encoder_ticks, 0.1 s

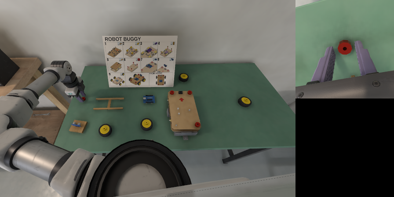R joints -72 93 106 81 85 75 88, 733 320 26, 0 0 -100, 99 -11 0, 34. Torso joints 653. Base. Head -7 54. Camera 242 -9 634, 58 -7 -81, -13 -99 0
1228,3106,3255,2970,3010,2897,3052,34,653,0,0,2048,1964,2666

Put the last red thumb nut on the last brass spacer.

1230,3097,3262,2967,3018,2888,3052,34,653,0,0,2048,1964,2666
